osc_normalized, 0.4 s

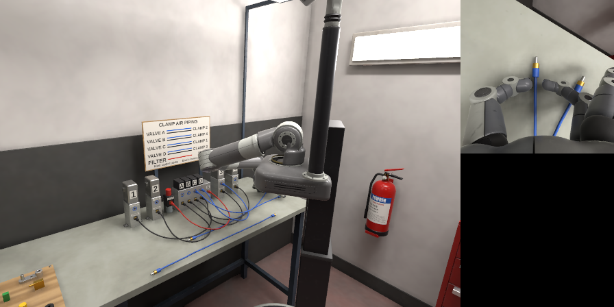R 215 -509 16, -18 -48 -86, -98 15 12, 17, tips 0 -21 158, 30 125 157, 0 19 160, -30 125 157. Base. Camera -36 1106 720, 29 -92 -27, -95 -30 2

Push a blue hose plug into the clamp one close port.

[-0.002, -0.004, -0.059, 0.000, 0.000, 0.000, 0.78, 0.000, 0.000, 0.000, 0.000, 0.000, 0.000, 0.000, 0.000, 0.000, 0.000, 0.000, 0.000, 0.000, 0.000, 0.000]
